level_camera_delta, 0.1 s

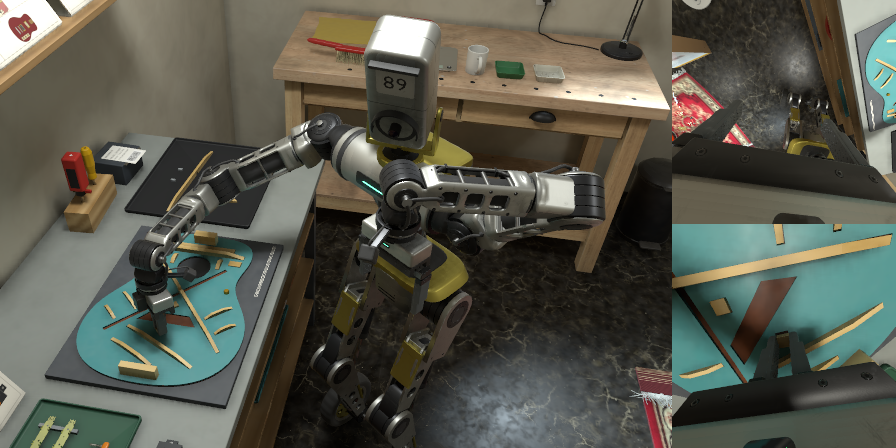R -381 1140 995, 0 100 -8, 58 -7 -82, 16. L 112 756 757, 0 100 0, -67 0 74, 110. Base. Camera 1181, 2 64 77, 100 -3 0

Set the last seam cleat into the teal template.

R500501500500500500484 L500500500
